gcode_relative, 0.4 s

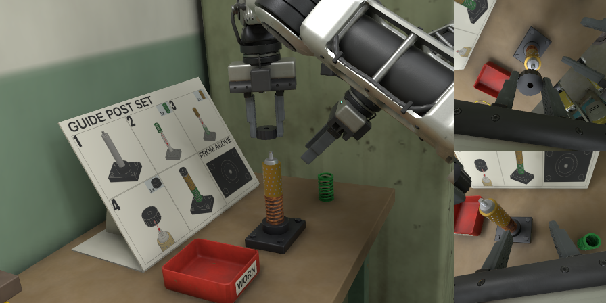R 493 -72 155, 63 32 -71, 45 -89 0, 58. L 521 22 218, 0 0 -100, -84 -54 0, 36. Camera 6 659 454, 66 -68 -31, -74 -67 -9

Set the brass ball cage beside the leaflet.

T1 G91 G1 X-0.9 Y40.6 Z6.1
T2 G91 G1 X-13.6 Y74.9 Z44.9 A0.0 B0.0 C0.0 S1.3
